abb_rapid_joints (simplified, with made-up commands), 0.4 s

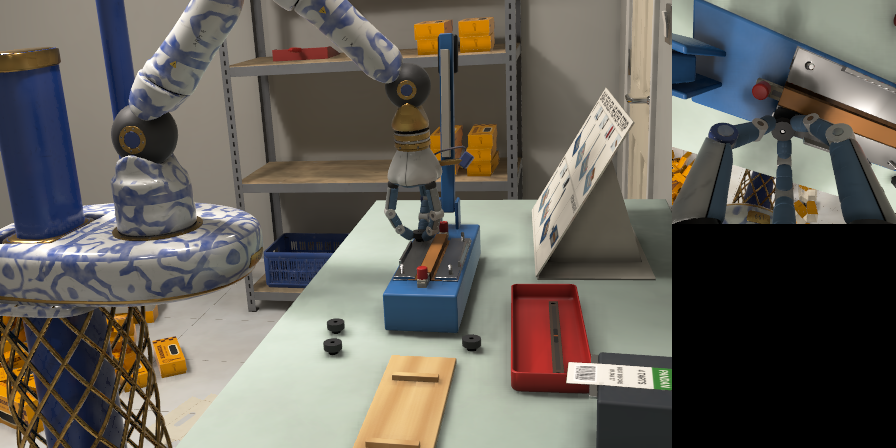R joints -5 32 4 105 2 42 106, 518 79 959, 2 6 -100, -16 -99 -6, 20, tips 0 -19 146, 16 8 146, -15 9 146. Torso joints 594. Base. Camera 764 -1236 1367, -28 92 -28, 96 27 -7
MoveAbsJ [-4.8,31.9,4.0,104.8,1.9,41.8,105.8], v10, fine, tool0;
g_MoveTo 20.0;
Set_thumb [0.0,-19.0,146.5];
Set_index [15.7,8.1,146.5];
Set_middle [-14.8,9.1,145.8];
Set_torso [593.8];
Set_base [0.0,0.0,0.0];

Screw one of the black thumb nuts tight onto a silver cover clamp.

MoveAbsJ [-9.6,31.5,-2.3,105.4,7.5,41.6,126.2], v80, fine, tool0;
g_MoveTo 5.1;
Set_thumb [0.0,-6.2,140.4];
Set_index [-1.8,-0.9,136.4];
Set_middle [-3.8,-2.8,138.8];
Set_base [0.1,0.3,0.0];
